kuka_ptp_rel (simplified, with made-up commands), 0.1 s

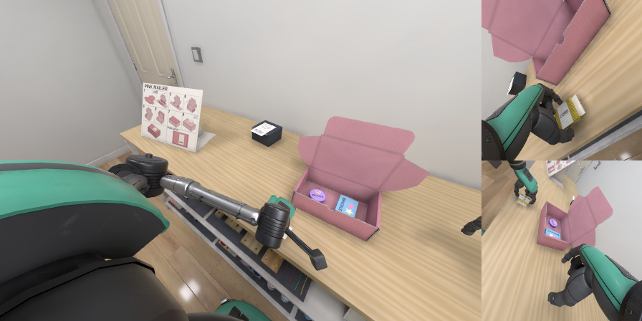R joints 38 59 -19 106 89 -81 -38, 474 -265 154, 5 -2 -100, 43 90 0, 46, tips 15 5 125, 15 89 126, 6 43 74, -10 41 66, -21 39 59. L joints 53 49 -81 136 14 -96 70, 364 125 17, 3 26 -97, -100 9 0, 37, tips 15 -11 125, 15 -82 126, 6 -44 75, -10 -40 66, -21 -39 60. Torso joints 282. Base. Head 35 37. Camera 109 50 496, 60 46 -65, 57 -82 -5

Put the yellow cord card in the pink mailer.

L: GRIP(14.4)
L: SET_thumb({thumb_x 0.0, thumb_y -2.5, thumb_z 0.0})
L: SET_index({index_x 0.0, index_y 4.8, index_z 0.0})
